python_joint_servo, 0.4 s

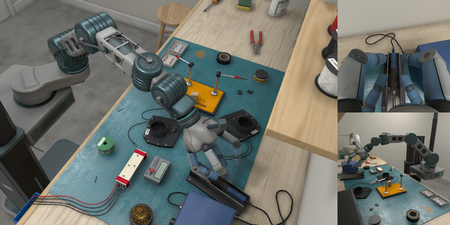R joints 38 71 43 59 -6 30 133, -6 -761 1029, -16 -73 -66, -60 60 -53, 47, tips 0 -33 158, 33 0 157, 0 33 157, -33 0 157. Torso joints 546. Camera -452 -785 1747, 59 26 -76, 44 -90 3
arm.servo_j([0.665, 1.244, 0.749, 1.025, -0.110, 0.521, 2.322])
arm.gripper.move(0.047)
arm.move_thumb(0.000, -0.033, 0.158)
arm.move_index(0.033, 0.000, 0.157)
arm.move_middle(0.000, 0.033, 0.157)
arm.move_ring(-0.033, 0.000, 0.157)
torso.move(0.546)

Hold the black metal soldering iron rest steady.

arm.servo_j([0.572, 1.362, 0.613, 1.134, -0.133, 0.554, 2.320])
arm.gripper.move(0.046)
